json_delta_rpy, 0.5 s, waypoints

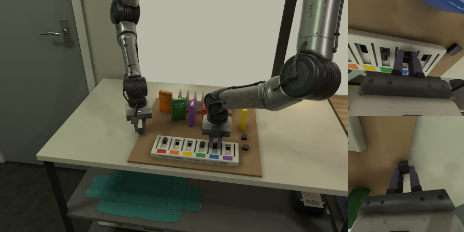R 191 -255 35, -1 0 -100, 71 -70 0, 19. L 130 47 45, 0 0 -100, -43 91 0, 16. Base. Camera 887 405 692, -69 -49 -54, -57 82 -1

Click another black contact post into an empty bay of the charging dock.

{"right": {"position": {"x": -7.5, "y": 98.9, "z": 42.3}, "rotation": {"roll": 14.6, "pitch": 2.2, "yaw": 26.0}, "grip": 0.00}, "left": {"position": {"x": -0.4, "y": -0.4, "z": 7.4}, "grip": 0.32}, "base": {"forward": 0.0, "left": 0.1, "turn_left": 0.0}}
